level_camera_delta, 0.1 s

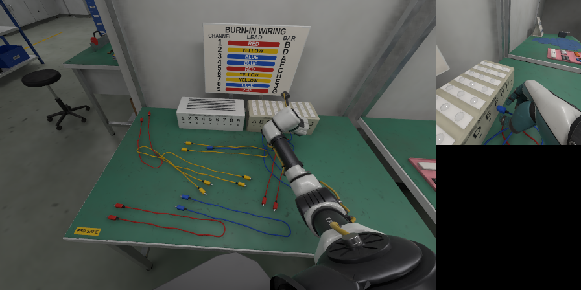R 348 539 632, -2 82 57, 100 -2 8, 12, tips 16 28 124, 15 67 125, 7 43 68, -10 41 60, -22 40 55. Base. Head -25 44. Camera 1435, 1 73 69, 100 -2 0

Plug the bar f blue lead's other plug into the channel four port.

R468481482492482498499t500499500i500500500m500498503r500500505l501499503 E501500
